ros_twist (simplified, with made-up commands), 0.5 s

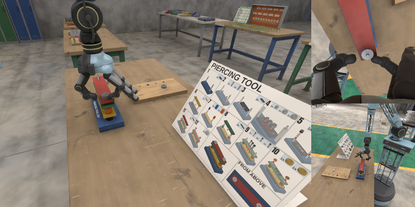R 389 -226 136, 1 -1 -100, 19 -98 1, 39, tips 0 -30 158, 30 119 162, 0 32 161, -30 125 157. Base. Camera -144 -483 471, 84 9 -54, 12 -99 1

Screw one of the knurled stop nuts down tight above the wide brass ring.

twist: {linear: {x: 0.031, y: -0.015, z: 0.000}, angular: {x: 0.00, y: 0.00, z: 0.00}}
gripper: {position: 0.035}
thumb: {thumb_x: 0.000, thumb_y: 0.000, thumb_z: 0.000}
index: {index_x: 0.000, index_y: 0.000, index_z: 0.000}
middle: {middle_x: 0.000, middle_y: 0.004, middle_z: 0.001}
ring: {ring_x: 0.000, ring_y: 0.000, ring_z: 0.000}
cmd_vel: {linear: {x: 0.000, y: 0.000}, angular: {z: 0.000}}
